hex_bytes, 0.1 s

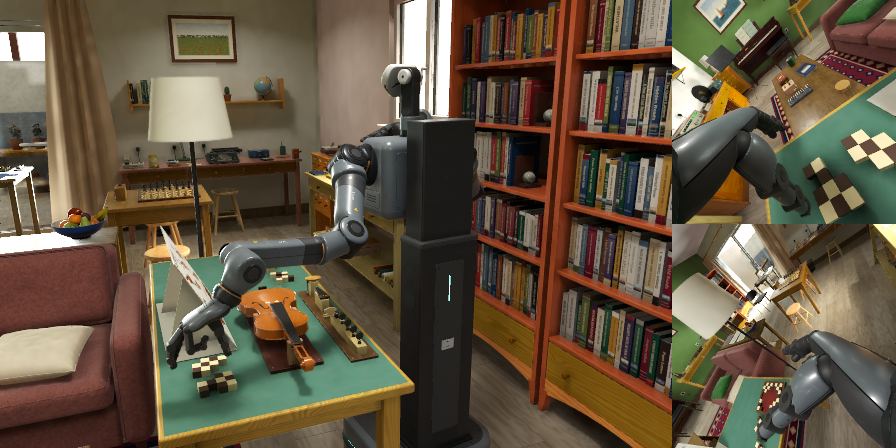R 139 199 2169, -79 32 -51, -43 30 85, 96, tips 17 -13 122, 29 106 124, 6 107 125, -18 107 121. L -311 561 1056, -2 100 -4, 92 4 39, 96, tips 16 12 122, 29 -105 124, 6 -106 125, -13 -40 67. Camera 661, -1 25 97, 100 2 0

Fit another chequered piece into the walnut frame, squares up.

80080080080080080000080080080080080080080080080080080080081F860894800800800000800800800800800800800800800800800800
